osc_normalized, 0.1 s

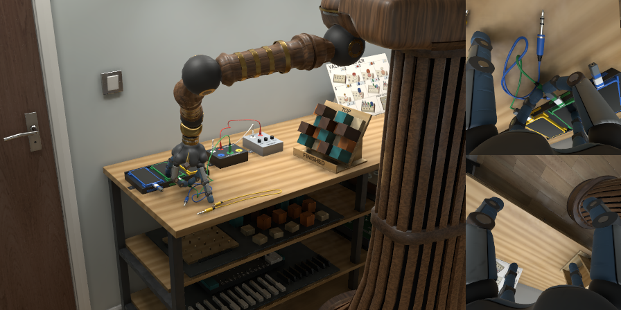R 411 -496 283, 0 0 -100, 0 100 0, 195, tips 0 -110 179, 109 0 179, 0 109 179, -109 0 179. L 453 630 27, 14 6 -99, -37 93 0, 2, tips 0 11 164, 130 1 171, 4 -10 163, -120 -2 175. Base. Camera -1333 1164 938, 85 -34 -39, -37 -93 -1

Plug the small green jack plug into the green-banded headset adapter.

[-0.002, 0.000, 0.001, 0.000, 0.000, 0.000, -1.00, 0.000, 0.000, 0.000, 0.000, 0.000, 0.000, 0.000, 0.000, 0.000, 0.000, 0.000, 0.000, -0.002, 0.000, 0.000, 0.000, 0.000, 0.000, 0.95, 0.000, 0.000, 0.000, 0.009, 0.000, -0.005, 0.000, 0.000, 0.000, 0.000, 0.000, 0.000, 0.000, 0.000, 0.000]
